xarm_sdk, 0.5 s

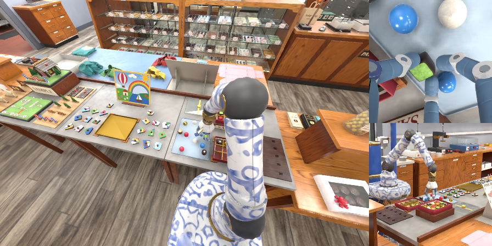R 449 143 31, 0 0 -100, 87 50 0, 25, tips 0 -23 146, 14 8 144, -19 12 146. Base. Camera 13 169 714, 59 14 -80, 23 -97 0
arm.set_servo_cartesian([449.2, 142.7, 31.1, 180.0, -0.1, 120.0])
arm.set_gripper_position(149)
arm.move_thumb(0.0, -22.8, 146.0)
arm.move_index(13.9, 8.2, 144.0)
arm.move_middle(-18.5, 12.5, 145.9)
base.move(0.0, 0.0, 0.0)

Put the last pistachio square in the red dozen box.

arm.set_servo_cartesian([409.1, 80.1, 67.8, 180.2, -0.3, 120.5])
arm.set_gripper_position(59)
arm.move_thumb(0.0, -18.5, 144.5)
arm.move_index(13.8, 8.0, 144.0)
arm.move_middle(-15.5, 6.5, 143.9)
base.move(0.2, -0.1, 0.0)
